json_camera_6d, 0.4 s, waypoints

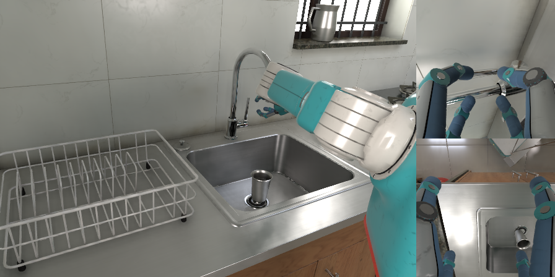R 563 -50 802, -4 91 42, -95 -16 25, 126, tips 0 -73 123, 72 0 123, 0 72 123, -72 0 123. L 203 -127 1180, -68 -2 73, 63 49 61, 44, tips 0 28 123, 28 0 123, 0 -29 123, -29 0 123. Camera 686, 4 -91 -42
{"right": {"position": [0.563, -0.050, 0.802], "rotation": [-0.297, 0.389, -0.872, -0.954, -0.162, 0.252], "gripper": 0.126, "thumb": [0.000, -0.073, 0.123], "index": [0.072, 0.000, 0.123], "middle": [0.000, 0.072, 0.123], "ring": [-0.072, 0.000, 0.123]}, "left": {"position": [0.203, -0.127, 1.180], "rotation": [0.368, -0.873, 0.320, 0.629, 0.487, 0.606], "gripper": 0.044, "thumb": [0.000, 0.028, 0.123], "index": [0.028, 0.000, 0.123], "middle": [0.000, -0.029, 0.123], "ring": [-0.029, 0.000, 0.123]}}

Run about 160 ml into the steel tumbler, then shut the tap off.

{"right": {"position": [0.563, -0.050, 0.802], "rotation": [-0.297, 0.390, -0.872, -0.954, -0.162, 0.253], "gripper": 0.126, "thumb": [0.000, -0.073, 0.123], "index": [0.072, 0.000, 0.123], "middle": [0.000, 0.072, 0.123], "ring": [-0.072, 0.000, 0.123]}, "left": {"position": [0.150, -0.126, 1.225], "rotation": [0.368, -0.873, 0.320, 0.630, 0.487, 0.605], "gripper": 0.044, "thumb": [0.000, 0.029, 0.124], "index": [0.029, 0.000, 0.123], "middle": [0.000, -0.029, 0.123], "ring": [-0.029, 0.000, 0.123]}}
